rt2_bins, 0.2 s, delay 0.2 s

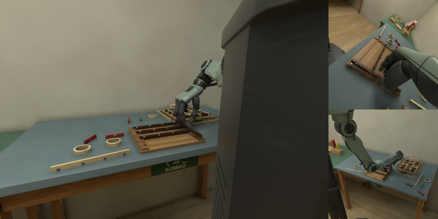R 493 180 62, 0 0 -100, -54 84 0, 20, tips 20 37 148, 30 75 149, 8 75 149, -14 48 80. Base. Camera -243 153 278, 96 18 -22, 18 -98 0

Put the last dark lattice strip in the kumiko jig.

0 128 128 122 128 128 128 213 128 131 128 128 128 128 128 127 128 128 128 128 128 128 128
